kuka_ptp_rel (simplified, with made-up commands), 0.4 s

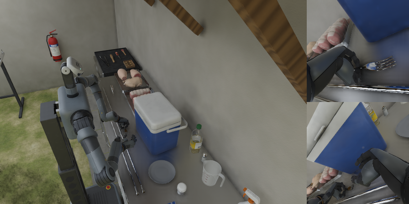R joints 9 61 -65 128 135 30 2, 374 -20 142, 23 95 -22, 92 -28 -27, 35, tips 17 21 123, 26 73 124, 6 73 125, -15 73 121. L joints 36 64 -101 113 -6 -67 131, 396 231 4, 0 -1 -100, -91 -42 1, 0, tips 17 -35 108, 24 -53 110, 6 -44 75, -13 -40 67. Torso joints 888. Camera 101 -1167 1363, 30 74 -60, 93 -37 1

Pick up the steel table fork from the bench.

R: PTP_REL {A1 0.03, A2 -0.27, A3 -0.11, A4 -0.11, A5 0.00, A6 0.11, A7 -0.17}
R: GRIP(35.5)
L: PTP_REL {A1 0.26, A2 1.14, A3 0.36, A4 1.85, A5 0.42, A6 -0.66, A7 -0.63}
L: SET_thumb({thumb_x 2.4, thumb_y -12.8, thumb_z -7.0})
L: SET_index({index_x -0.8, index_y 11.7, index_z -8.8})
L: SET_middle({middle_x 0.0, middle_y 0.0, middle_z -4.4})
L: SET_ring({ring_x 0.0, ring_y 0.2, ring_z -5.0})
